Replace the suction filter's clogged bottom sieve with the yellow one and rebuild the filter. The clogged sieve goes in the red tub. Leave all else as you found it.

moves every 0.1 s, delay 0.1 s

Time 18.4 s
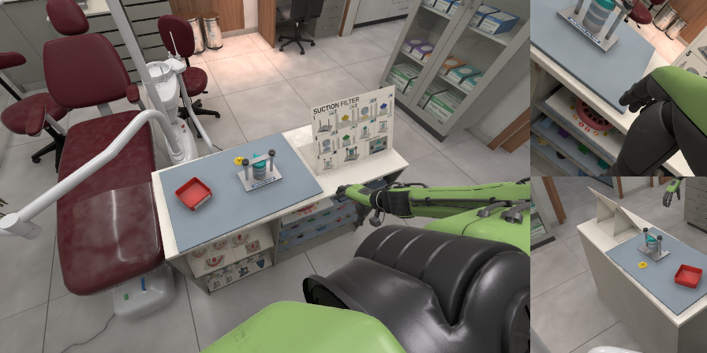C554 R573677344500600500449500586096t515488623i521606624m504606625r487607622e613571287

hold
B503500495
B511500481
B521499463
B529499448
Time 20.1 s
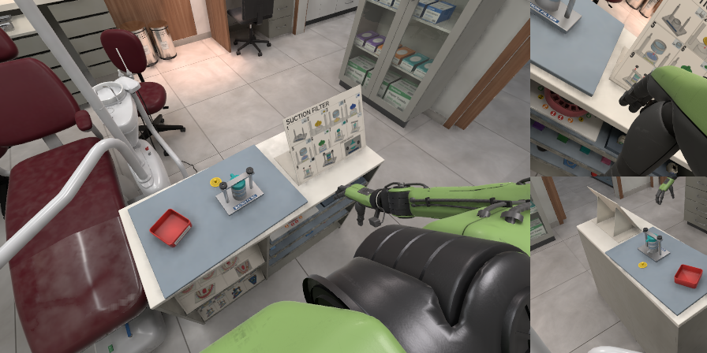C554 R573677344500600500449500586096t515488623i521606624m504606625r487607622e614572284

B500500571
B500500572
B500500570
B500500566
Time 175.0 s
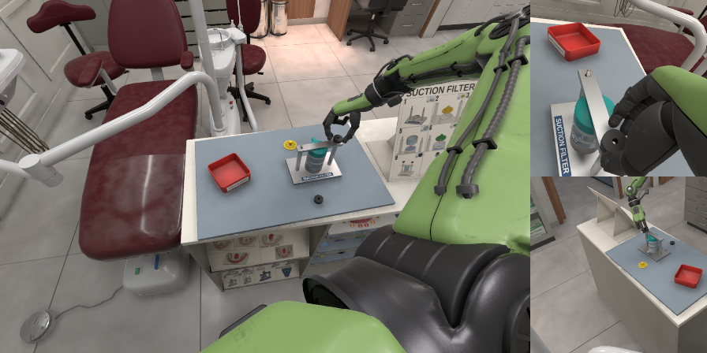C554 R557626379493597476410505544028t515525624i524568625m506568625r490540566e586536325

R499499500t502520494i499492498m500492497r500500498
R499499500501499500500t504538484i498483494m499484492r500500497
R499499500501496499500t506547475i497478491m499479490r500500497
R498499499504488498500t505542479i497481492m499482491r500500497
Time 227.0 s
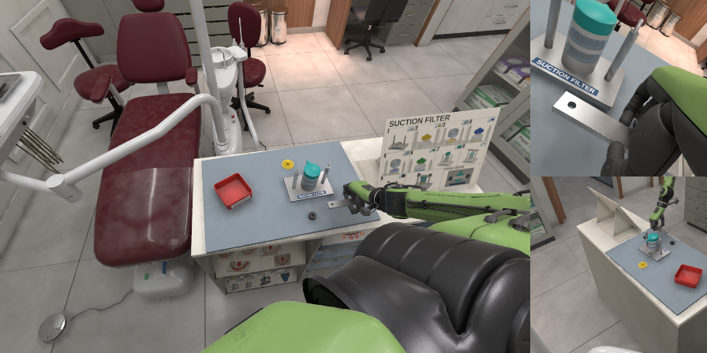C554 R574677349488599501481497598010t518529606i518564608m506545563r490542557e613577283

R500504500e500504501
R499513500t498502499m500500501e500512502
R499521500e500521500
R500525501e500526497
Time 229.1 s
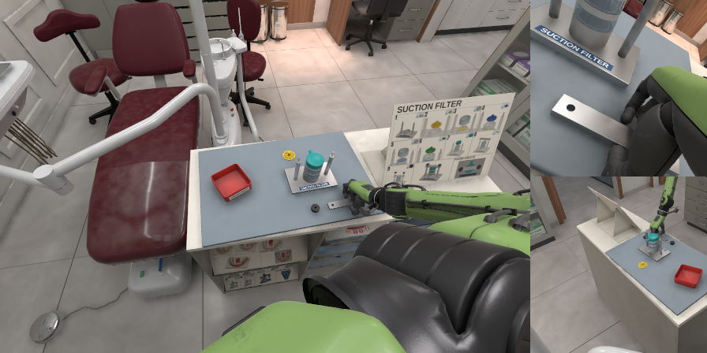C554 R574677350488599501481497598019t516523606i517571608m506543568r490541560e613577284

Rt500495500i500500499m500500505r500499504
Rt501496501
hold
Rt502497501r500500501
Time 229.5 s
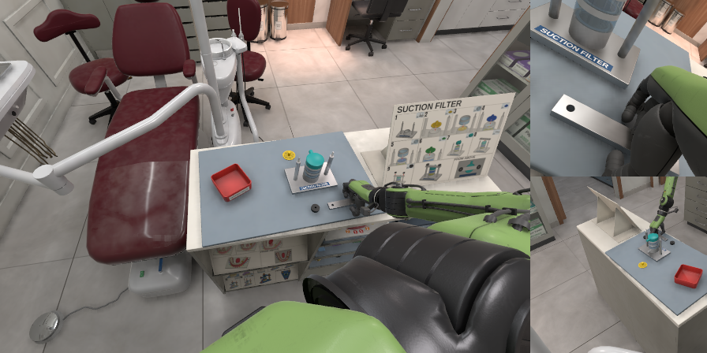C554 R574677350488599501481497598023t516520606i517572607m506543574r490540565e613577284

Rt501498500
hold
R500500499
R500496499t501499501e500496499
R499488500e500489499
R499479500t500503500e500480502
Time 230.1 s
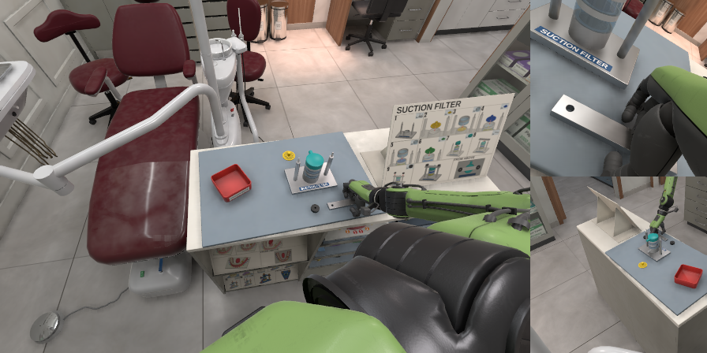C554 R573677349488599501481497598024t518519607i517572607m506543574r490540566e613576284

R500473500t499503499e500472506
R500472499t499503499e500469508
R500475499e500474504
R501476499t500501500e500476502
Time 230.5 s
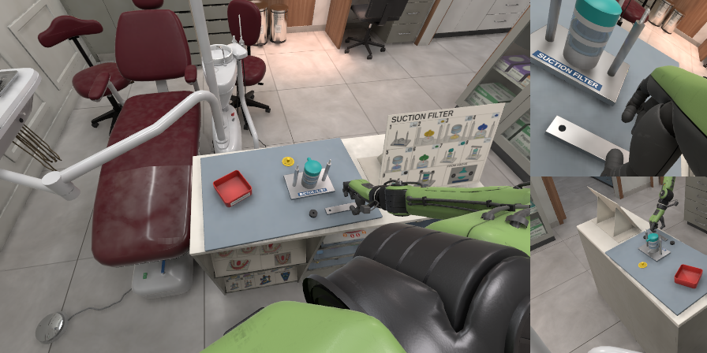C554 R573676350488599499481498598021t517522606i517572607m506543574r490540566e613574286

R501476499e500478501
R500477498e500478500
R500480498e500484495
R500487499e500491492
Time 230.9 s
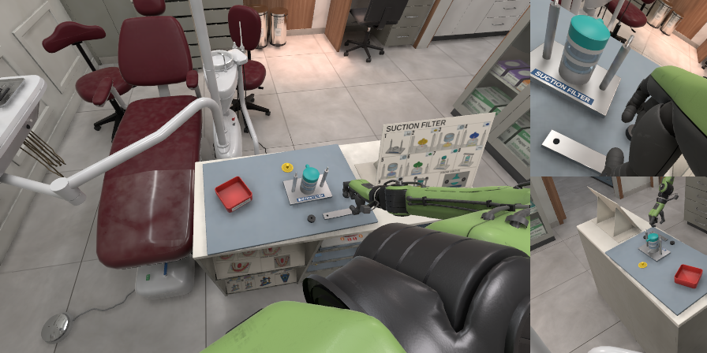C554 R573676350488599500481498598020t517522606i517572607m506543574r490540566e613575285

Re500498495
hold
R500500501
hold
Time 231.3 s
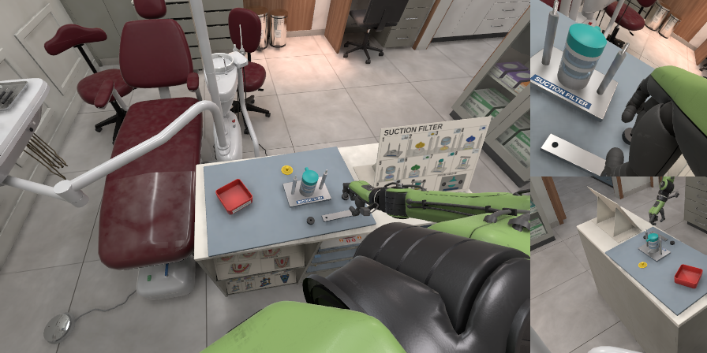C554 R574677350488599501481497598020t517522606i517572607m506543574r490540566e613577284

hold
Ri500500501
Rt501497506i499505508m500500507r500499502
Rt502487515i500517516m499506526r500499518
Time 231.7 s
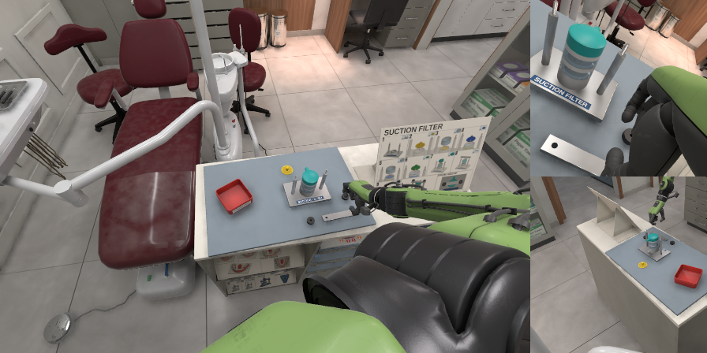C554 R574677350488599501481497598020t517522606i517572608m506543574r490540566e613576284

Rt502475517i501528515m498531545r498515543
Rt499472511i502525508m499555542r497547553
Rt497478502i502512501m502554525r497560537
Rt497489499i502504500m499536506r500550513
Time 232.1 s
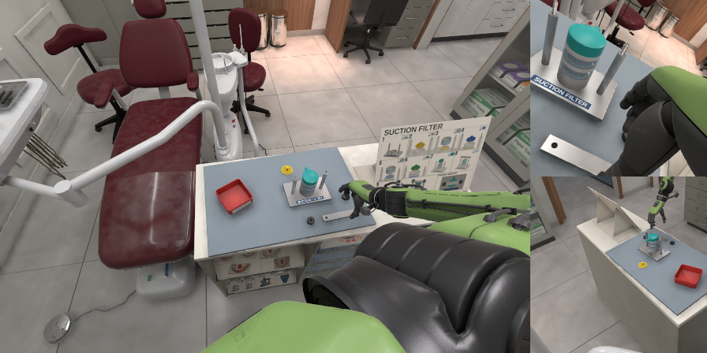C554 R574677350488599501481497598090t517492624i518605624m505591626r487579623e613576284

Ri502501500m499516500
Ri502503499r500512498
Ri501501500
hold
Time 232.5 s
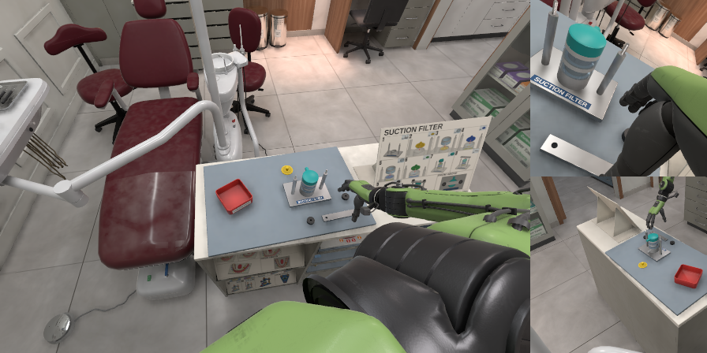C554 R574677350488599501481497598096t516488623i521605624m504606626r488605622e613576284

R500498499
hold
R500498500
hold
